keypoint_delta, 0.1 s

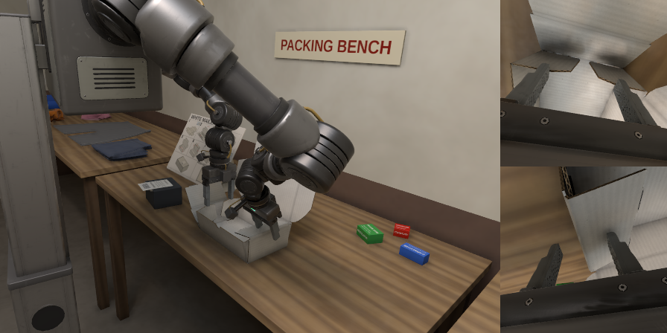R 68 494 914, 25 90 36, -66 -11 74, 61. L -87 491 1114, 0 100 0, 76 0 65, 88. Base. Camera 583, 1 32 95, 100 -4 0

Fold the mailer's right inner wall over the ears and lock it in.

R502502499498500502504503495 L500508500480500483520500517 B500500500
